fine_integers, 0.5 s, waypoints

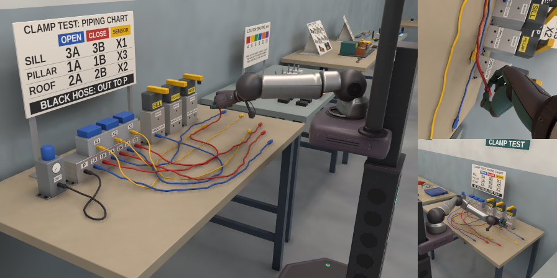R 670 -171 82, 64 -57 -51, 66 75 -2, 3, tips 18 33 107, 18 58 108, 6 45 63, -10 43 56, -22 42 51. Base. Camera -214 1517 671, 45 -82 -37, -87 -49 2
67050,-17091,8205,7398,20071,-4490,323,1839,3347,10682,1827,5808,10786,647,4533,6266,-1008,4289,5557,-2194,4187,5054,0,0,0

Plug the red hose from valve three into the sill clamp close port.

68473,-3740,6873,3795,21802,-2432,0,1837,4147,10282,2030,5008,10384,650,4505,6197,-1021,4313,5530,-2127,4106,5131,18,-17,-8
